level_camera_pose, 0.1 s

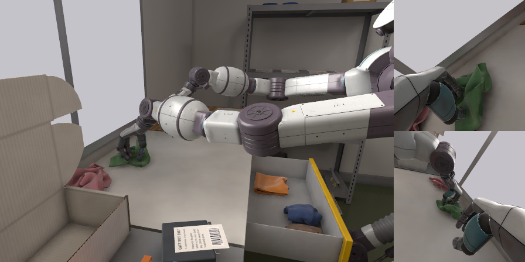R -99 333 1138, -5 100 -2, -93 -6 -36, 26, tips 22 35 153, 30 81 154, 6 81 154. L -265 441 985, 0 100 0, 94 0 -33, 27, tips 22 -34 153, 30 -81 154, 6 -82 154. Base. Camera 1273, 0 31 95, 100 -1 0
R475583535495600498407494464026t500500500i500500500m500500500 L434610496500600500594500467027t500500500i500500500m500500500 B500500500

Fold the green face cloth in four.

Ri500501500 L434611496500600500594500467021t500493499i500504500m500502500
